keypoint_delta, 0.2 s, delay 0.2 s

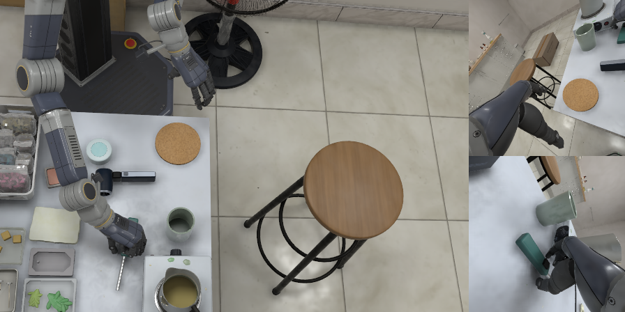R -29 1543 353, 1 90 -45, 100 -4 -4, 31, tips 15 15 125, 15 78 126, 6 44 74, -10 40 66, -21 39 60. L 100 1414 765, 0 100 0, -73 0 68, 96, tips 15 12 123, 21 -106 124, 4 -106 125, -13 -107 122, -28 -104 102. Camera 1560, 15 91 38, 99 -16 0

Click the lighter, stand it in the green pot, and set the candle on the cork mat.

R500500501513500498486501499t500510500i500489500m500500501r500500499l500500500 L500500500500500500500500500
